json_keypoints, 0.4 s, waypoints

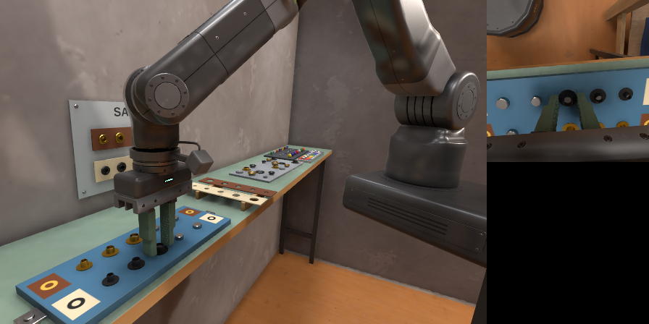R 159 575 28, 0 -1 -100, -53 85 0, 26. Base. Camera -217 654 244, 83 -51 -22, -51 -86 5
{"arm": {"points": [159.5, 575.4, 147.7, 171.5, 555.3, 27.8, 147.4, 594.3, 27.6]}, "base": [0.0, 0.0, 0.000]}

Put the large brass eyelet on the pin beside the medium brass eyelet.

{"arm": {"points": [160.6, 573.6, 158.7, 173.5, 552.0, 38.8, 147.5, 594.2, 38.6]}, "base": [0.1, -0.2, 0.000]}
